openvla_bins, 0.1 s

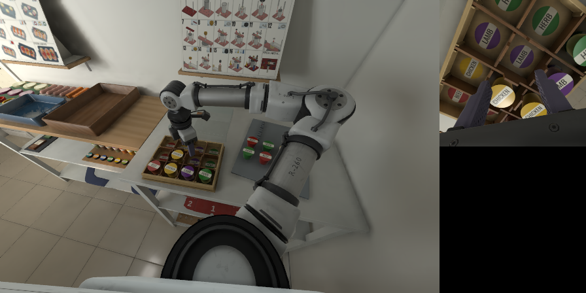R -125 4 581, 0 65 76, 56 63 -54, 58. Base. Camera 534, 0 -65 -76

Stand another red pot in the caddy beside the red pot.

146 128 128 128 128 128 135 128 128 128
